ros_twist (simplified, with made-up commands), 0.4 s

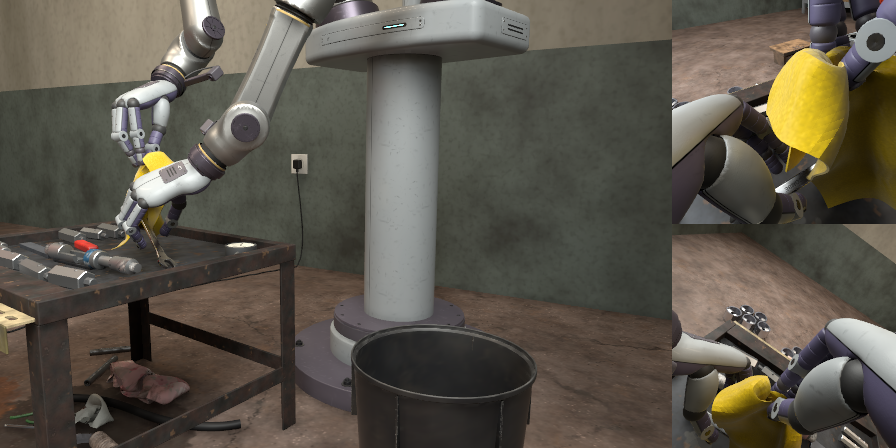R 577 -115 181, 12 13 -98, 97 21 14, 0, tips 17 44 137, 23 61 140, 6 59 140, -12 49 132. L 588 -79 59, -9 -53 -84, -99 16 0, 30, tips 16 -28 137, 25 -75 138, 6 -75 138, -14 -75 134. Camera 1004 777 211, -70 -70 -15, -70 71 0

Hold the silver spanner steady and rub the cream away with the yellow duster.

right_twist: {linear: {x: 0.000, y: 0.000, z: 0.000}, angular: {x: 0.00, y: 0.00, z: 0.00}}
right_gripper: {position: 0.001}
right_thumb: {thumb_x: 0.000, thumb_y: 0.000, thumb_z: 0.000}
right_index: {index_x: 0.000, index_y: 0.000, index_z: 0.000}
right_middle: {middle_x: 0.000, middle_y: 0.000, middle_z: 0.000}
right_ring: {ring_x: 0.000, ring_y: 0.000, ring_z: 0.000}
left_twist: {linear: {x: -0.008, y: 0.002, z: -0.003}, angular: {x: 0.00, y: 0.00, z: 0.00}}
left_gripper: {position: 0.030}
left_thumb: {thumb_x: 0.000, thumb_y: 0.000, thumb_z: 0.000}
left_index: {index_x: 0.000, index_y: 0.000, index_z: 0.000}
left_middle: {middle_x: 0.000, middle_y: 0.000, middle_z: 0.000}
left_ring: {ring_x: 0.000, ring_y: 0.000, ring_z: 0.000}
